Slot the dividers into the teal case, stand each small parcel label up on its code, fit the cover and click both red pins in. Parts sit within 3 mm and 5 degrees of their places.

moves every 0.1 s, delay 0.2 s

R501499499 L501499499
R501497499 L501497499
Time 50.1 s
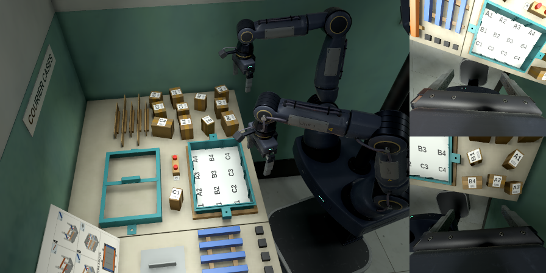C547 R534722530500600500465500594110e612654529 L541719426500600500464500593110e615658400

R501491500e500492500 L502491500e500492500
R502483500e500483500 L502483500e500483500
R502475500e500478500 L502476500e500478500
R502473499e500479500 L501474499e500479500
R501474499e500479500 L501474499e500479500
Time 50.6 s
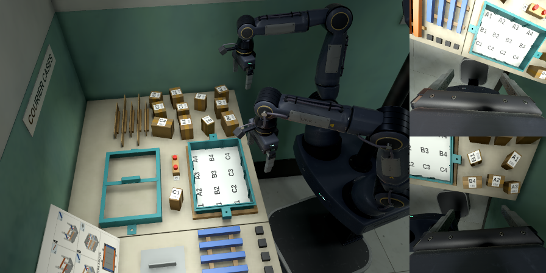C547 R534715530500600500465500594110e612648529 L541713426500600500464500593110e615652400

R501479499e500479500 L501479499e500479500
R501478499e500479500 L502478500e500479500
R502478499e500479500 L502479500e500479500
R502479500e500479500 L501480499e500480500
R501482500e499479500 L501482499e500479500
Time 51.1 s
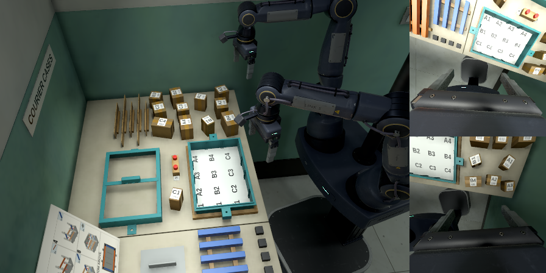C547 R534703529500600500465500594110e612637529 L541700426500600500465500593110e615641400

R501487499e499481500 L501487499e500481500
Le500490499
hold
hold
L502498500
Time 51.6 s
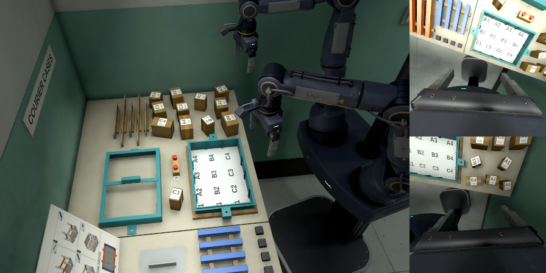C547 R534698529500600500465500594110e612630529 L540695426500600500465500593110e614634400

hold
B500499501
B500494509
R501499500 B500485521
B500476535
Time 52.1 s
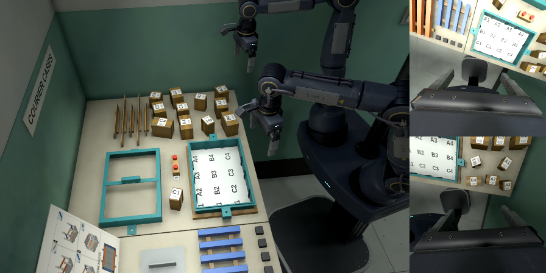C547 R534697529500600500464500593110e611630529 L541695425500600500464500593110e615634400

B501467546
B501460557
B502454565
B502450572
B503447576
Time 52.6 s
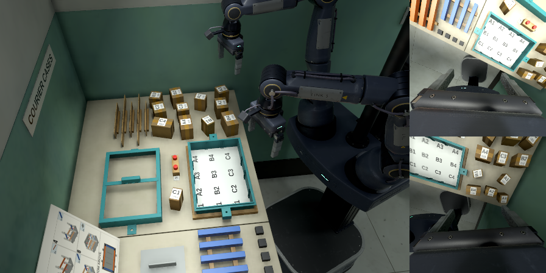C547 R515698524500600500448500585110e592630538 L541695424500600500448500585110e618634412

B503447577
B503448575
B502451571
B502454565
B501460557
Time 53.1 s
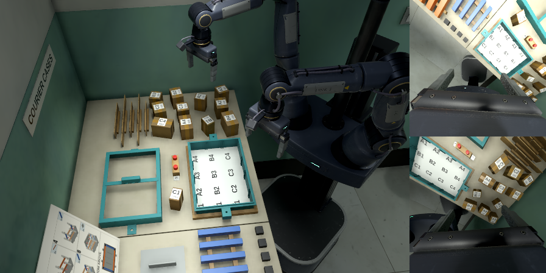C547 R489698510500600500426500567110e559630545 L542695421500600500426500567110e620634431

B501467547
B500476534
B500485522
hold
hold
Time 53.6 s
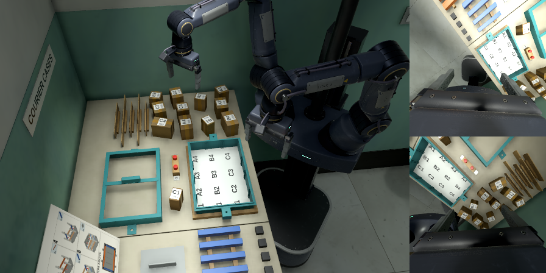C547 R477698500500600500417500555110e541630545 L543695419500600500416500555110e619634441

hold
hold
hold
hold
hold
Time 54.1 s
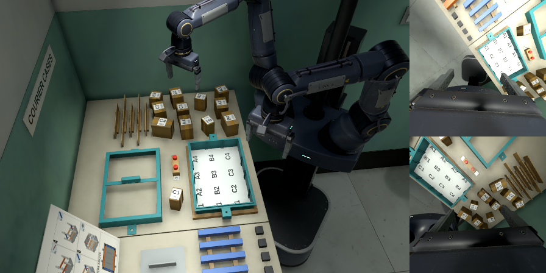C547 R477698499500600500416500555110e541630544 L543695419500600500416500555110e618634441

R501500501500500500460 L503499500
R495505503500499500460 L510500499
R487511507500497500460 L519501497
R475522512500494500460 L536502494
R464531516500492500460 L550503492
